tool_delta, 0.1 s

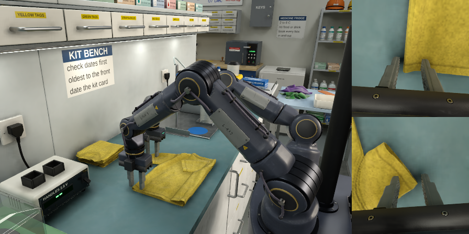R -101 545 1061, 0 100 0, -90 0 43, 35. L -137 546 820, 1 100 0, 90 -1 -44, 34. Base. Camera 567, 0 33 94, 100 -1 0

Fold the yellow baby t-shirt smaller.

R500500507 L500500507
